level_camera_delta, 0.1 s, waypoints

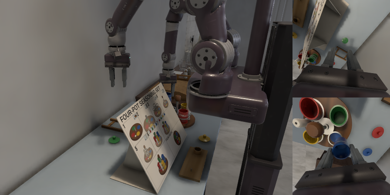R 126 447 1183, 0 100 0, -99 0 -10, 53. L -111 273 843, 1 100 0, -100 1 4, 38. Base. Camera 582, 0 37 93, 100 -1 0

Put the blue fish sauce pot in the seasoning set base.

R525515489500487500495 L500500500500500500500 B500500500
